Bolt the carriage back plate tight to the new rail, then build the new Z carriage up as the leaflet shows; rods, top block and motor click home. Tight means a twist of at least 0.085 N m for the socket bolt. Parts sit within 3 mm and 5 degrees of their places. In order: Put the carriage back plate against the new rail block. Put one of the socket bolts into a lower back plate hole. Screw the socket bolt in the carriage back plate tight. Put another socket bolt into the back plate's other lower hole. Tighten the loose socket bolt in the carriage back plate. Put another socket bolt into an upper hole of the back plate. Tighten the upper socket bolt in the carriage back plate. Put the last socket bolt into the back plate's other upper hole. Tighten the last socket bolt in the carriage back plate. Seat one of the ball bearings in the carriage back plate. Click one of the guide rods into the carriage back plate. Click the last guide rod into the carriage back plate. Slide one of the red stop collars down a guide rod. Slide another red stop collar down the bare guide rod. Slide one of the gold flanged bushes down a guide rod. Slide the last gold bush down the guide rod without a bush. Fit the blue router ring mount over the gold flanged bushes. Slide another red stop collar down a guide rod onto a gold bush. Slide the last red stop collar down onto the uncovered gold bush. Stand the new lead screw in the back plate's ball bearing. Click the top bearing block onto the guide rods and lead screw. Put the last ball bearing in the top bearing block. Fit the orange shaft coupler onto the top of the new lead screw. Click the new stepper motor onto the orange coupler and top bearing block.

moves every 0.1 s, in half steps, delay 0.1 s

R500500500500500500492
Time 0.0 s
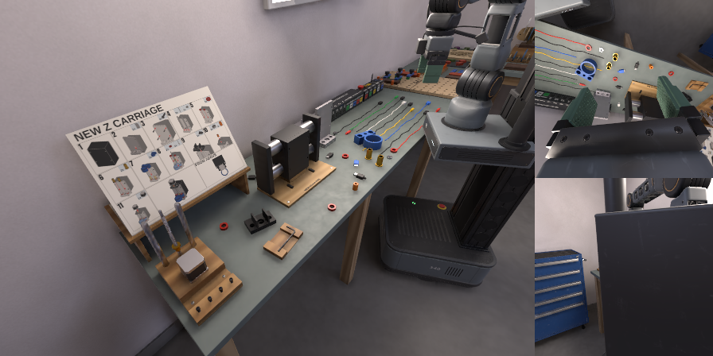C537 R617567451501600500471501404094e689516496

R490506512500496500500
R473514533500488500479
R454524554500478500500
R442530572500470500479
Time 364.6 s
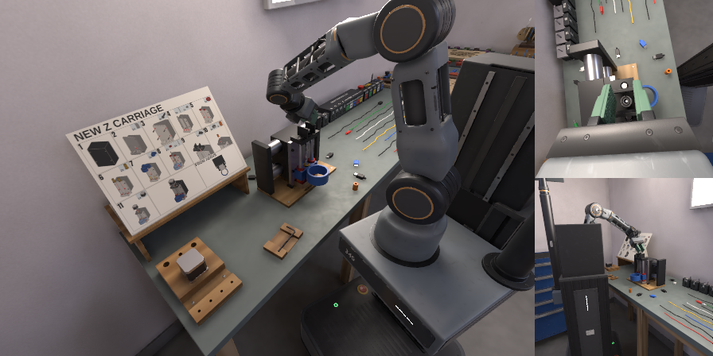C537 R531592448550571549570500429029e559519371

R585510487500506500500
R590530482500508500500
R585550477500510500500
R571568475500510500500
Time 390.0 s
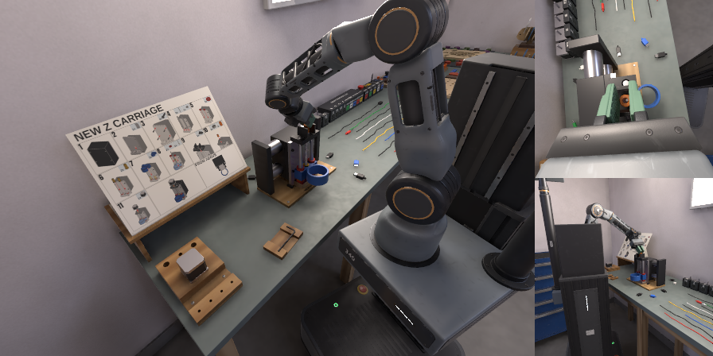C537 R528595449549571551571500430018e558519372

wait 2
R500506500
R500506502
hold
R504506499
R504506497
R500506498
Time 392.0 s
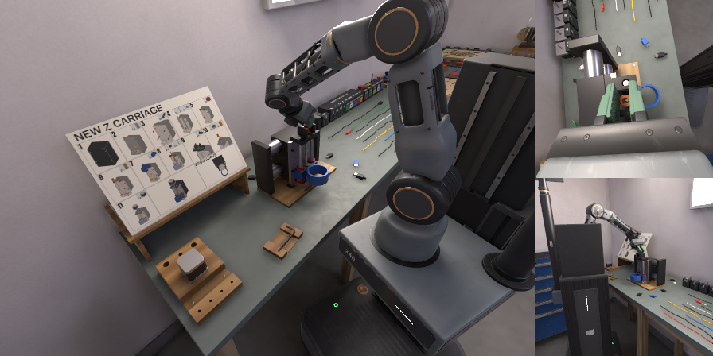C537 R528596449549571550571500430018e558519372

R502504500
R503506495
hold
R500506498
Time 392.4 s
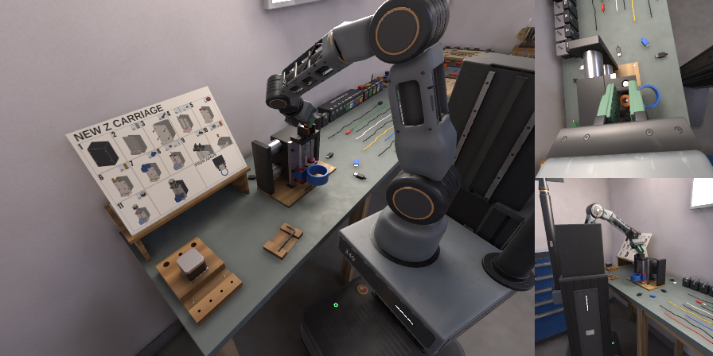C537 R529596449549571551572501430018e558519372

R498506498
R495506497
R496506499
R496506503
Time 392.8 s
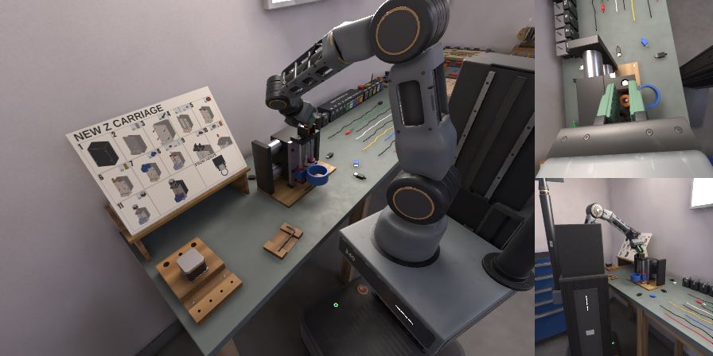C537 R528595448550570551571500430018e558519372

hold
R496506503
R496506503
R499506504500500500500
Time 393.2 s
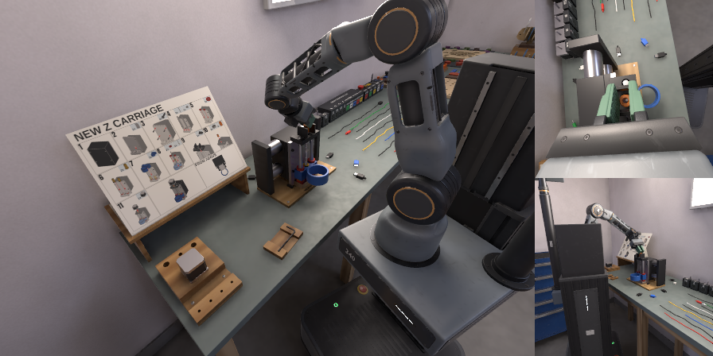C537 R528595449550570551571500430018e557519372

hold
R501506506
R503506504
hold
hold
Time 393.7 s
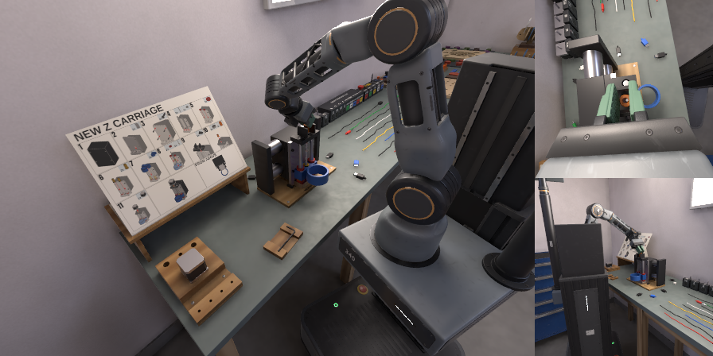C537 R528596449550571551571500430018e557519372

R500506500
R500506500500502500500
R502506500500504500500
hold
R500506500498498500500
R498506500498494500500
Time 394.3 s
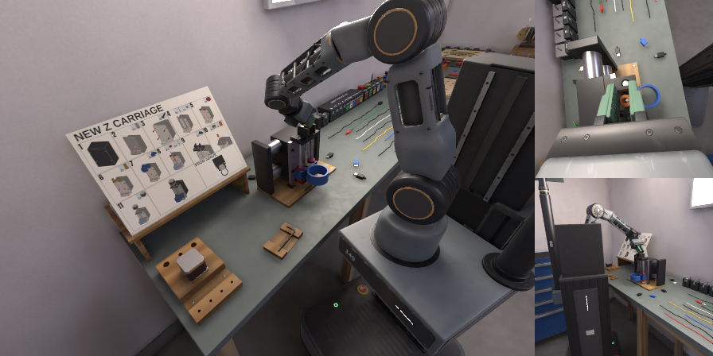C537 R529596449550570550570500429018e557519373

R500506500500494500500
R500506500500500500500
R500506500500506500500
R500506502498506500500
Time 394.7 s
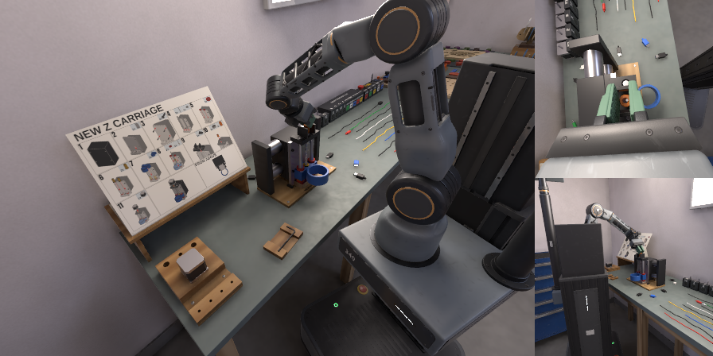C537 R528596449549570551572500430018e558519372

R500506500498500500500
R500506502500494500500
R498506502500494500500
R500506500
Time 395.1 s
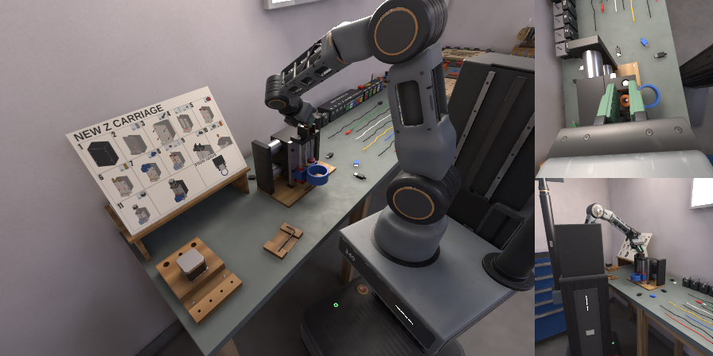C537 R528596449550570551571500430018e557519372

R502506500498504500500
R502506500498508500500
R502506502500504500500
R500506500500496500500
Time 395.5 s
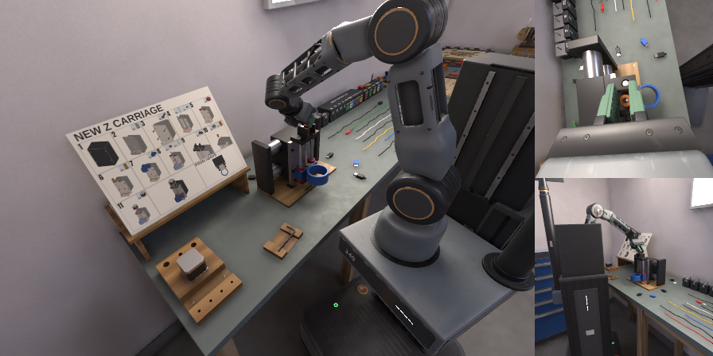C537 R529596449550571550570500429018e557519373

R500506500500492500500
R502506498
R502506498498504498500
R500506500498508498500
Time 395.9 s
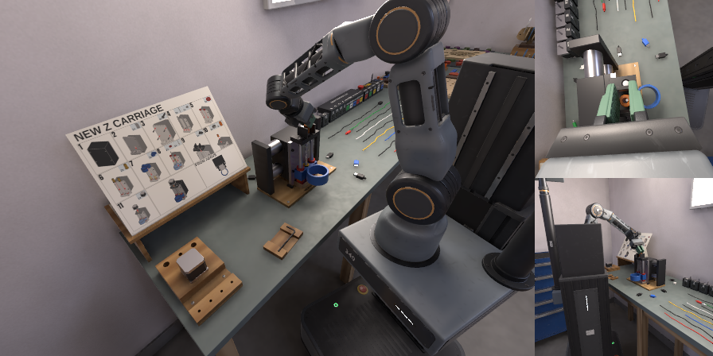C537 R529596449549570552572501431018e558519372

R498506500
R498506500500498500500
R498506500500492500500
hold
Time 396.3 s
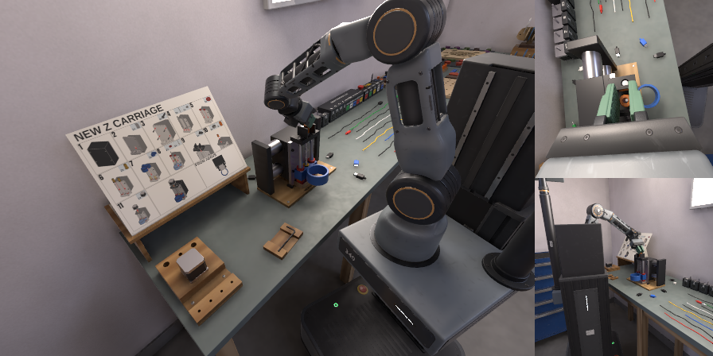C537 R528596449550570551571500429018e557519372

R498506502498500500500
R498506502498506500500
R500506502
R501506504500500502500
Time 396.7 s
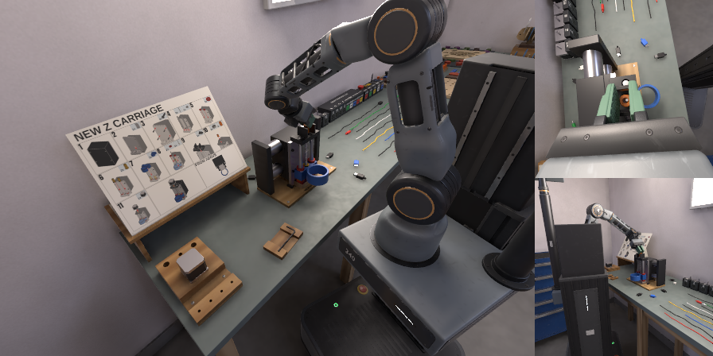C537 R528596449551570550570499429018e557520373

R501506506500494502500
R501506504500494500500
R501506504500500500500
R502506502500506500500
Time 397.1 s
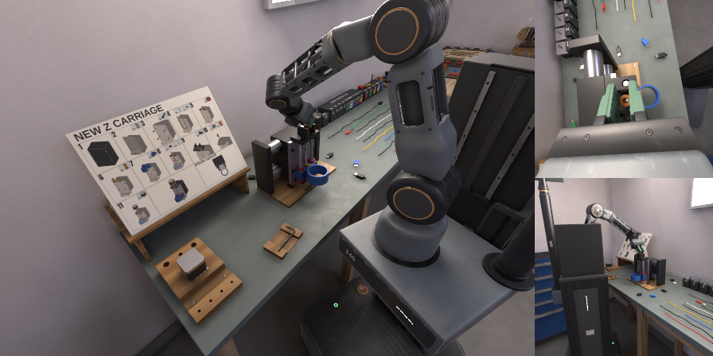C537 R528596449549571551572500431018e558519372

R504506499500506500500
R502506500500502500500
R502506500500496500500
R500506498500492500500
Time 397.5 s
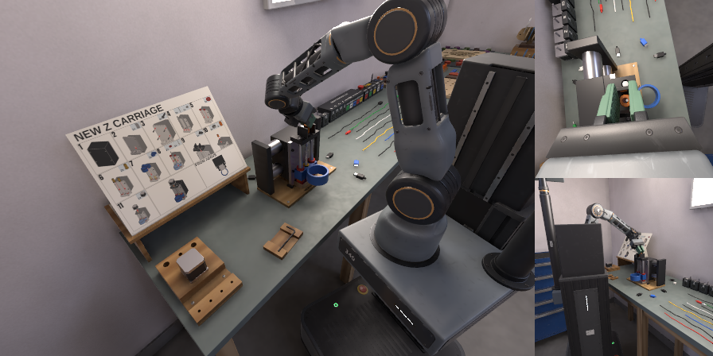C537 R529596449550571550570500429018e558519372

R499506496500496500500
R500506498498504498500
R500506498498508498500
R498506498
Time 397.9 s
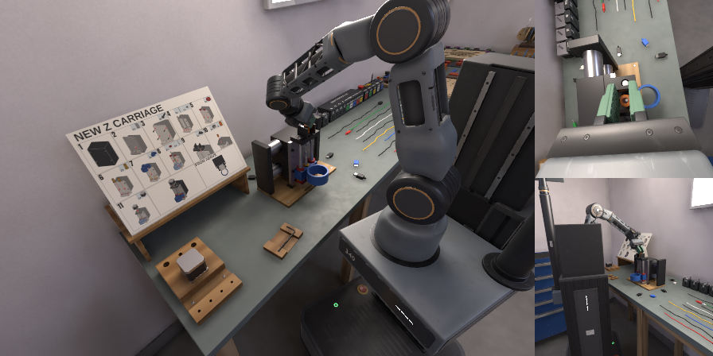C537 R529596449550570551571500430018e558519372

R498506500500496500500
R496506503498492500500
hold
R498506500498502500500
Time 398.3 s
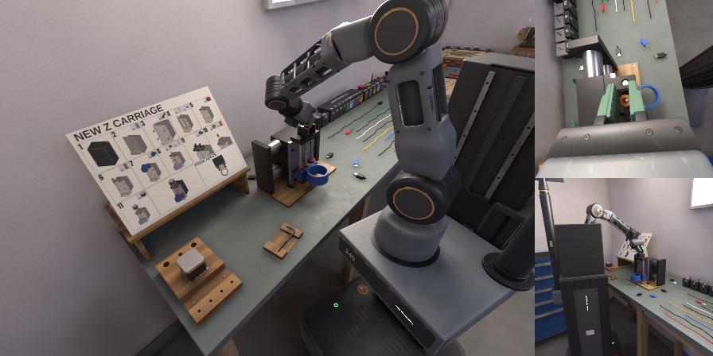C537 R528596449550570551572500430018e557519372

R498506500500508502500
R500506502
R500506502500498500500
R498506502500492500500
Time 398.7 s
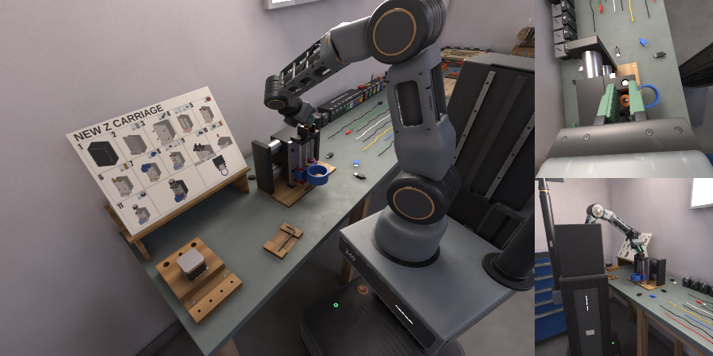C537 R528596449551570550570500428018e557520373

hold
R500506502498500500500
R502506500498506500500
hold
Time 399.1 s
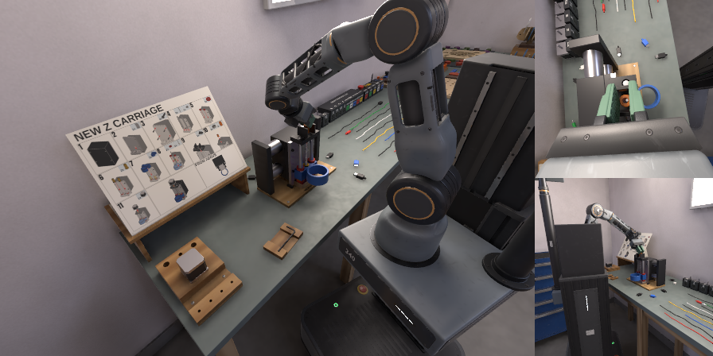C537 R528596449550570550571500430018e557519373

R500506502
R500506502500494500500
R500506500
hold
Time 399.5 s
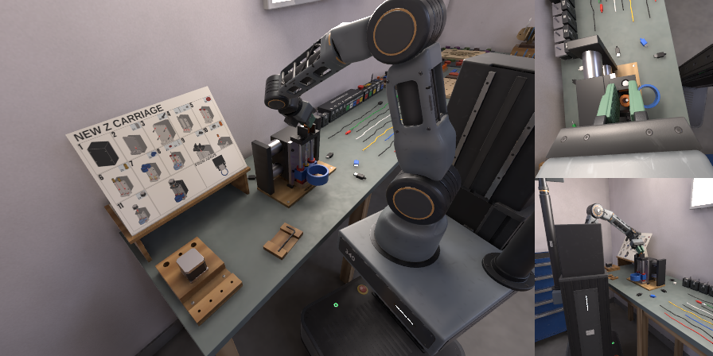C537 R528596449550570550571500430018e557519373

R500506500500504500500
R500506500498508500500
R500506500498504500500
R498506500498496500500
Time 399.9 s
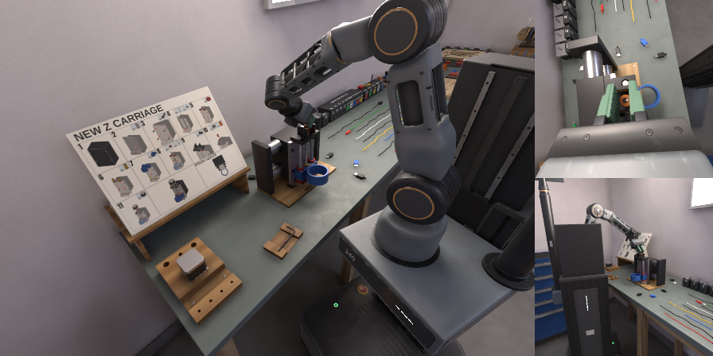C537 R528596449551570550570500429018e557520373

R498506500500492500500
R500506500
R500506500500502500500
R500506502498508500500
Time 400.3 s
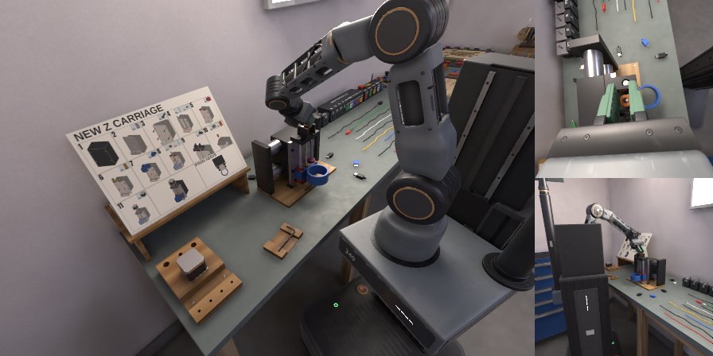C537 R528596449549570551572500431018e557519372

hold
R500506502500498500500
R500504502500492500500
R500506502
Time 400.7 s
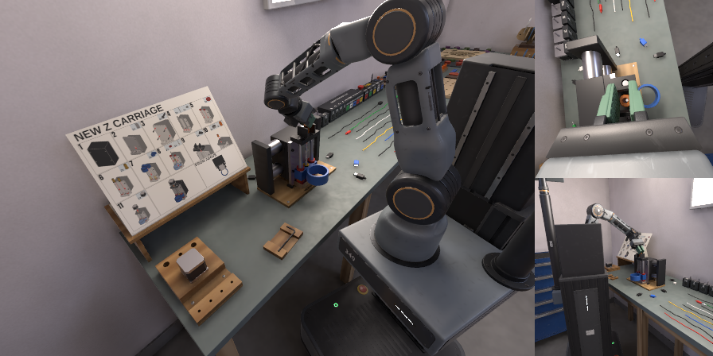C537 R528596449550570550571500430018e557519372

R502506502500502500500
R504506499500506500500
R502506500500506500500
R502506498498500500500
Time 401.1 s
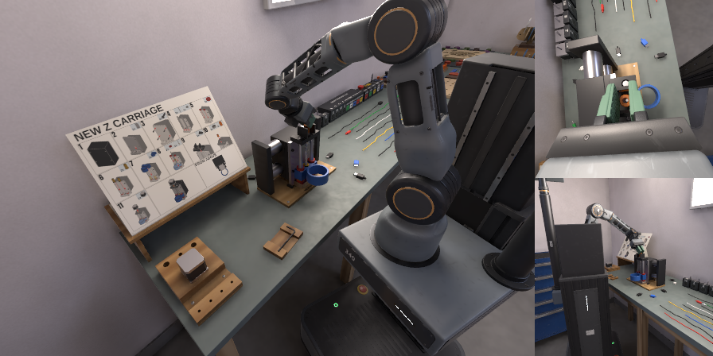C537 R529596449550570550570500429018e557519373

R500506500498494500500
R500506500500494500500
R500506498500500500500
R497506496498506500500
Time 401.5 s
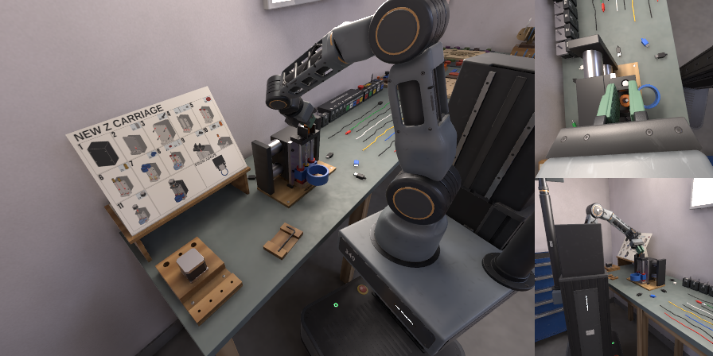C537 R529596449549570551572500431018e558519372

R498506498498506500500
R498506502498500500500
R496506503500494500500
R496506503500494500500
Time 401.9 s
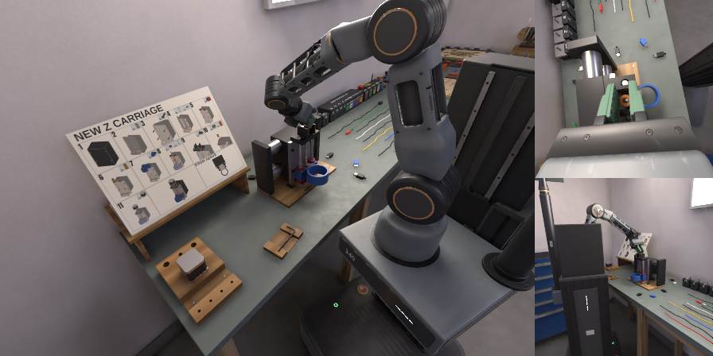C537 R528596449550570550571500429018e557519372

hold
R499506504498504500500
R499506504498506502500
R499506504
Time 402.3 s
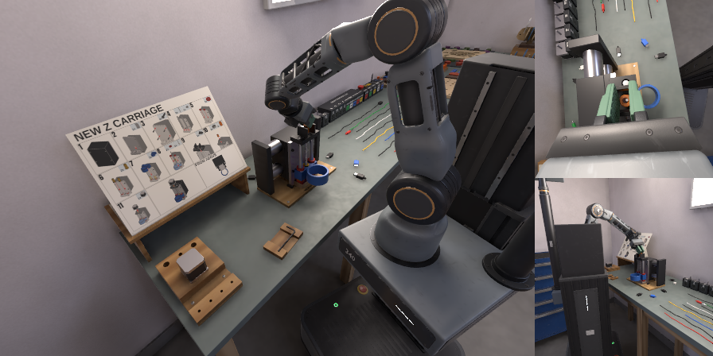C537 R528596449551571550570499429018e557520373

R501506504502496502500
R501506506502492500500
hold
R502506502500502500500
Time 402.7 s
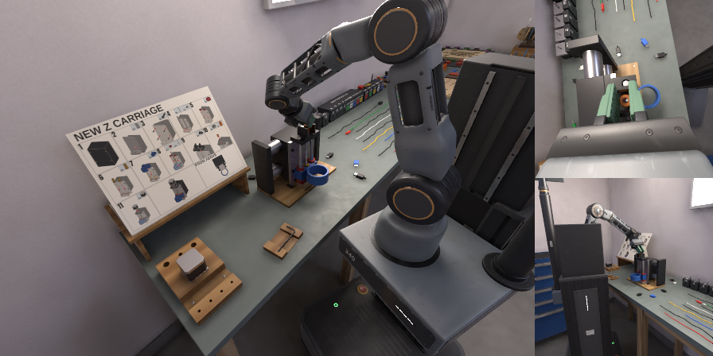C537 R528596449549570551572500431018e557519372

R502506502500508500500
R502506500
R502506500500498500500
R502506500500492500500
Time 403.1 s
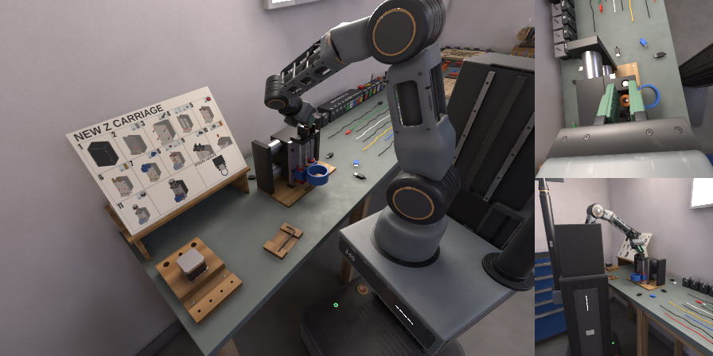C537 R529596449551570549570500428018e557520373

R500506498
R498506498498500500500
R500506500498506500500
R500506500498506500500
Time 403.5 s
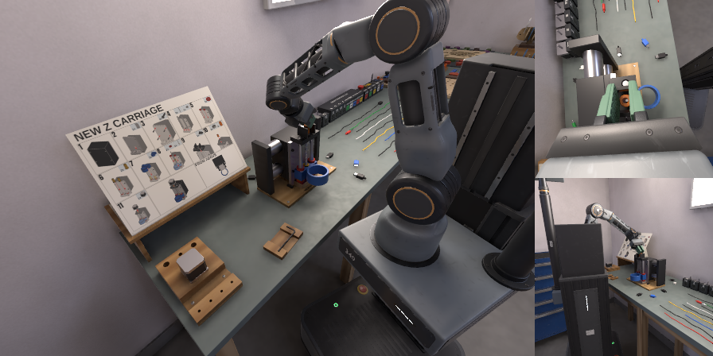C537 R528596449549570551572500430018e557519372

R500506500500502500500
R498506502500494500500
hold
R500506500
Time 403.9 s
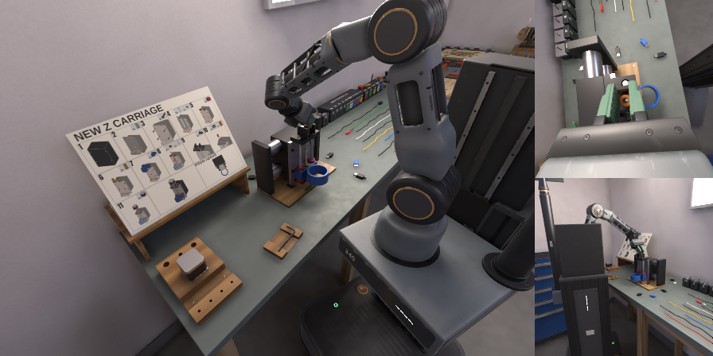C537 R528596449550570551571500430018e557519372

R500506500500504500500
R502506500500508500500
R500504502498504500500
R500506502498496500500
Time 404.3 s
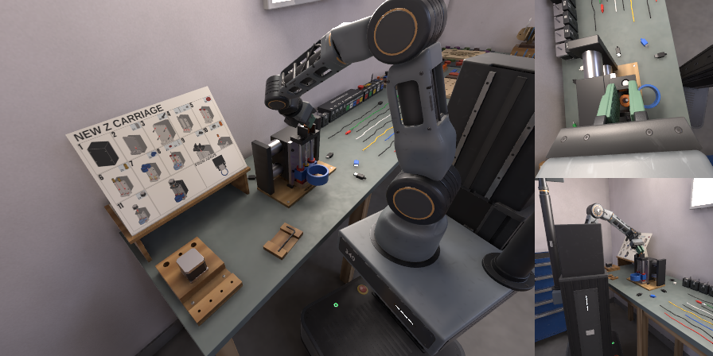C537 R528596449551570550570500428018e557520373

R500506500500492500500
R500506500500496500500
R502506502500504500500
R502506500498508500500
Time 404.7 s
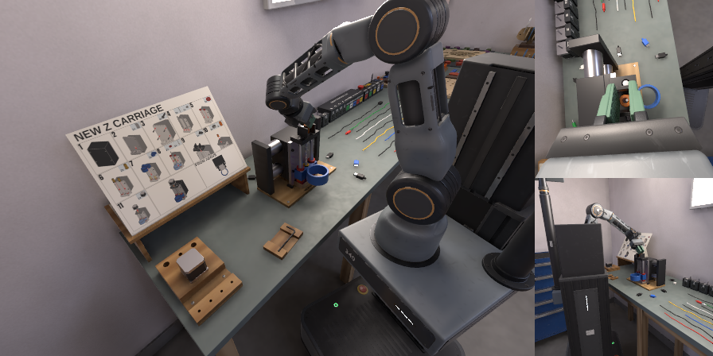C537 R528596449549570551572500431018e558519372

hold
R500506500500496500500
R500506500500492500500
hold
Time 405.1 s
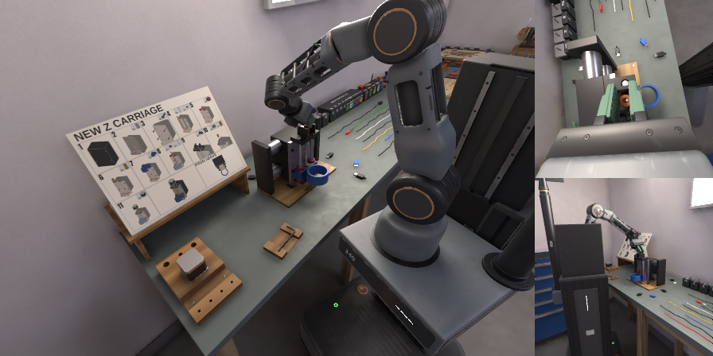C537 R528596449550570551571500430018e558519372

R500506500498502500500
R498506498498506500500
R498506500
R500506502500500500500
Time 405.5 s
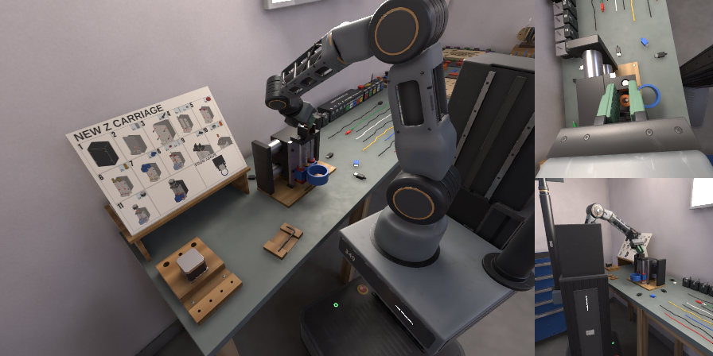C537 R528596449550571550571500429018e557519372

R498506502500494500500
hold
R498506502498500500500
R500506502498506500500
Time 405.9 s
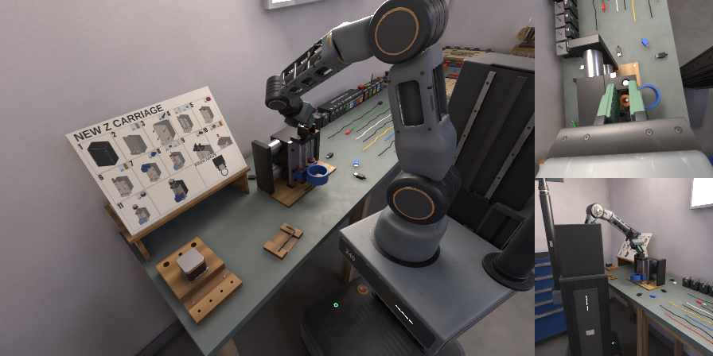C537 R528596449549570551572500431018e557519372

R501506504500506500500
R501506504500500500500
R502506502500494500500
R502506502500494500500
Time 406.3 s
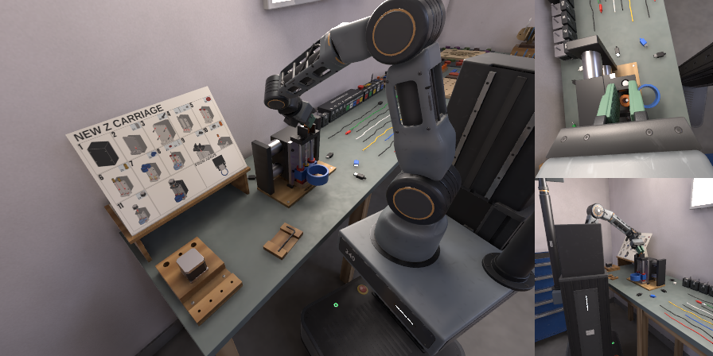C537 R528596449550571550571500429018e557519373

R502506502500496500500
hold
hold
R502506500500502500500
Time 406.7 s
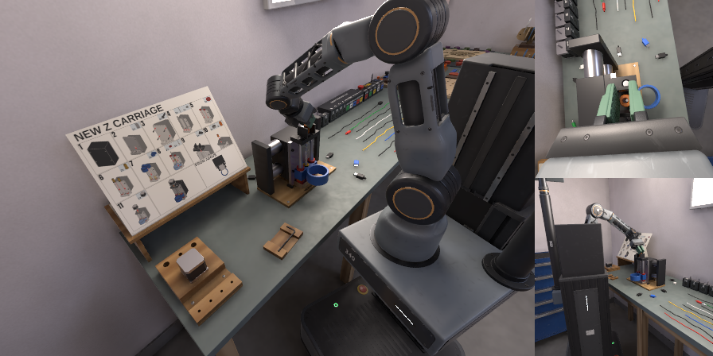C537 R528596449549571551572500431018e558519372

R502504498500504500500
R502504498
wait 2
R502506500
R502508500
R502510500
R502512502
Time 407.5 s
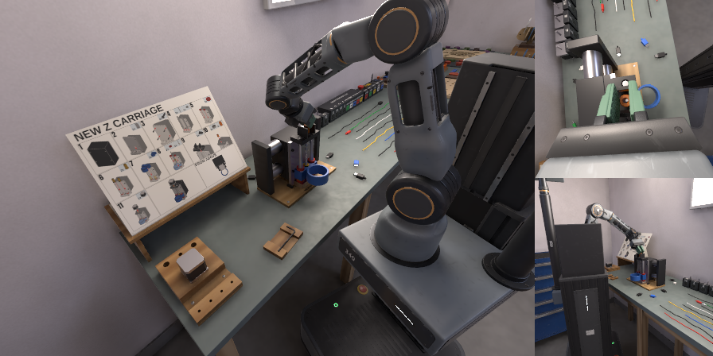C537 R529596449550570551571501430018e558519372

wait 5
R502508500
R502506498
R502504498
hold
R502502498
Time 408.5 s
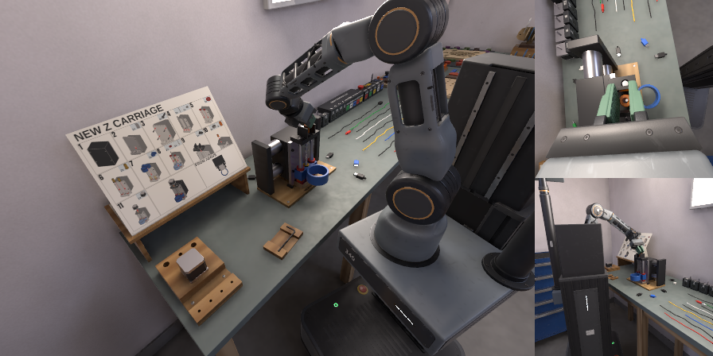C537 R529596449550570551571501430018e558519372

hold
hold
R502500500
hold
R500498500
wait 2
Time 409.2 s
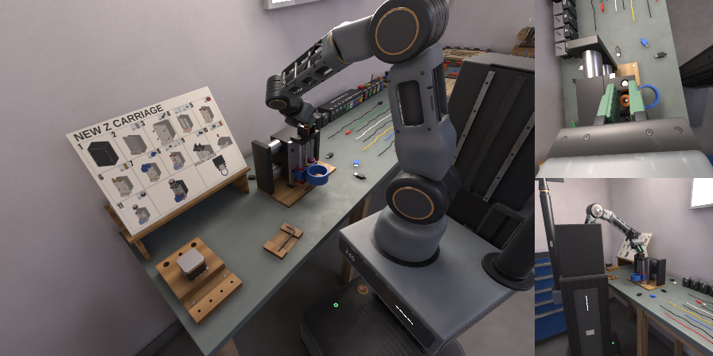C537 R529596449550571550571500430018e558519372

hold
R502502498
R504502497
hold
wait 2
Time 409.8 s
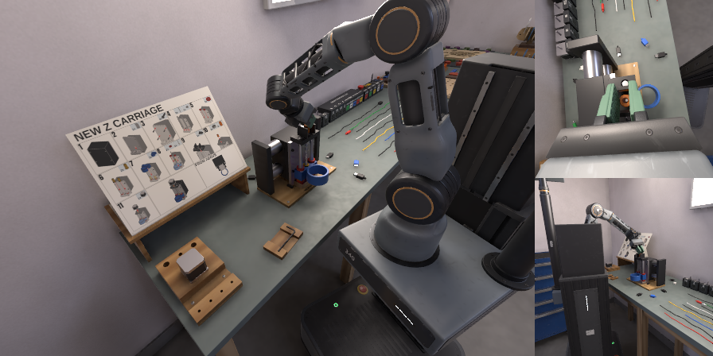C537 R529596449549571551571501430018e558519372

R502498498
R500496500
R500482500
R500468498
R497464494
R494470489
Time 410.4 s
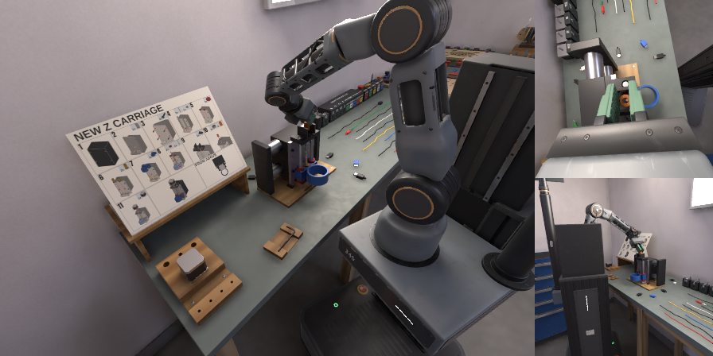C537 R529592449550571550571500430018e559519371

R491480481
R488492476
R491498483
hold
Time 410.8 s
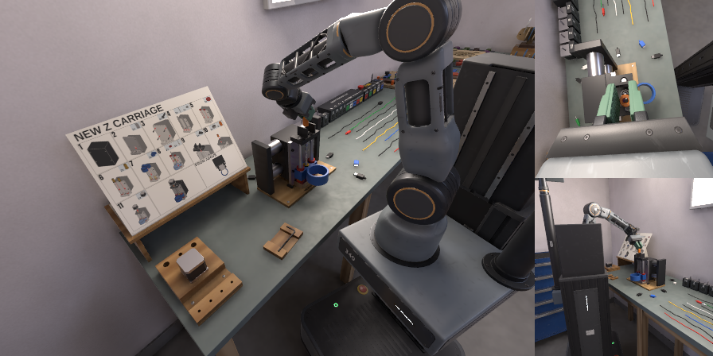C537 R527588444550571551571500430018e560518368

hold
R505500509
R509500521
R512508523500498500500
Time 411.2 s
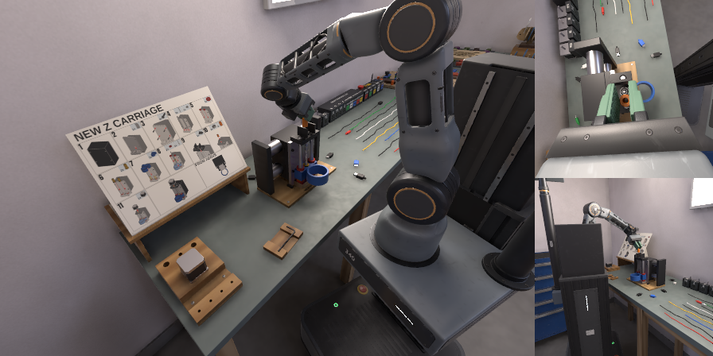C537 R527588445550571550571500430018e560518368

R509518517
R503526508
R500530502
R500526500
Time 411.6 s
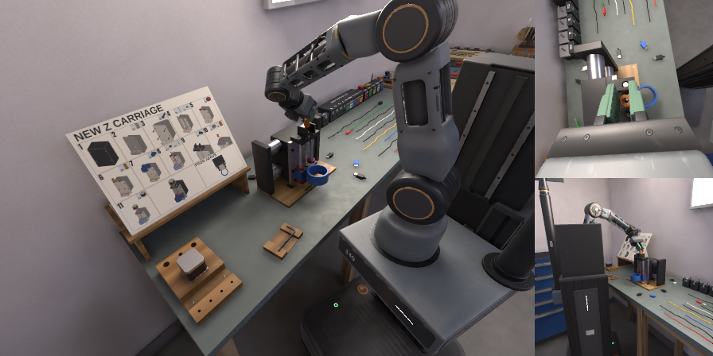C537 R529591448549571551572500430018e559518370

R500518500
R498508500
R498502502
R498500500
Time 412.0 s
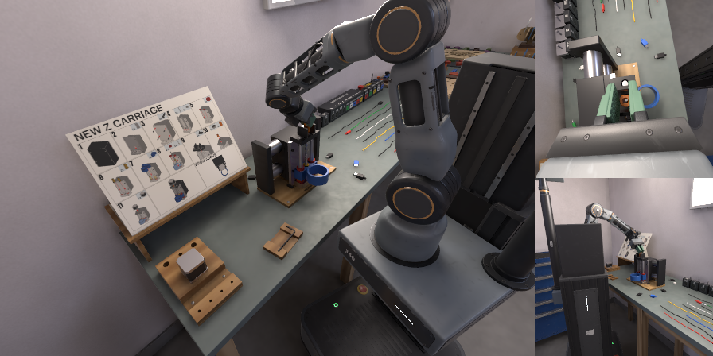C537 R529595449549571551572500430018e558519372

hold
hold
R500500500
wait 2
R500502502
R502504502
R502508502
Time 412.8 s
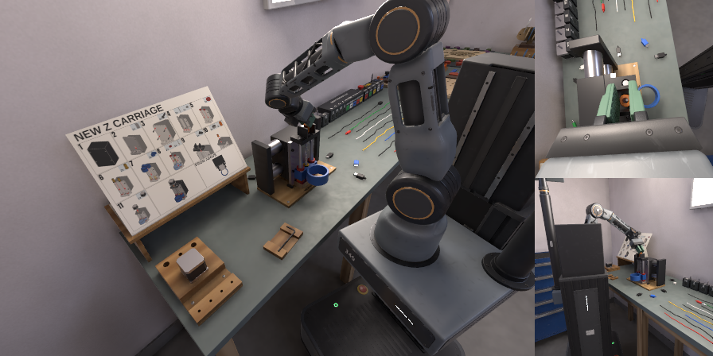C537 R528595449549571551572500430018e558519372

R502508500
R500510500
R500514502
R502516502
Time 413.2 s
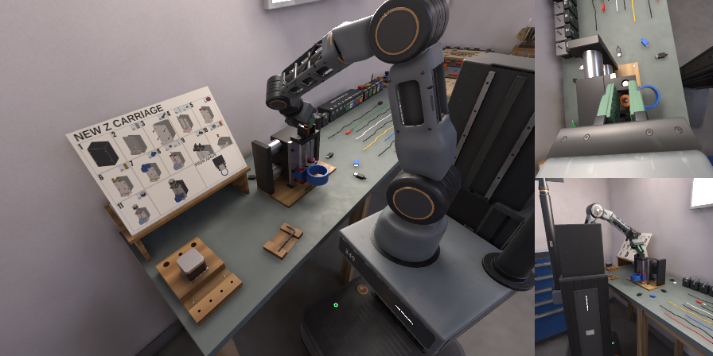C537 R529596449549570551572500430018e557519372

R502520502
hold
hold
hold
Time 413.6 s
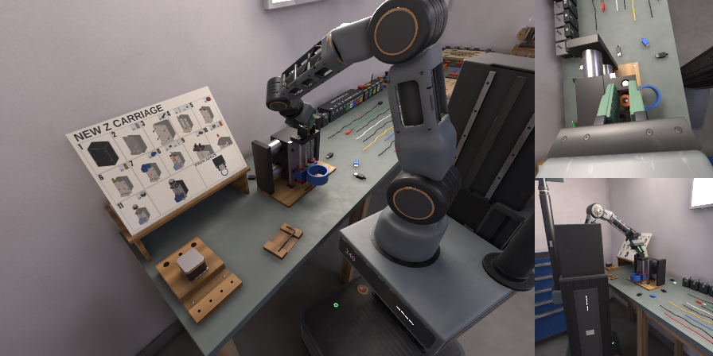C537 R529597449549570551572501430018e557519373

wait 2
R502516502
R502518502
R502520502
R502520502
hold
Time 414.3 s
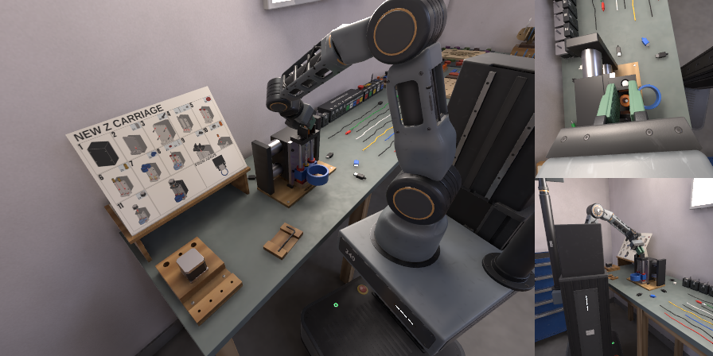C537 R529597449549570551572501430018e557520373

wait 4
R500510500
R500502498498500500510
R502500498498500500508
hold
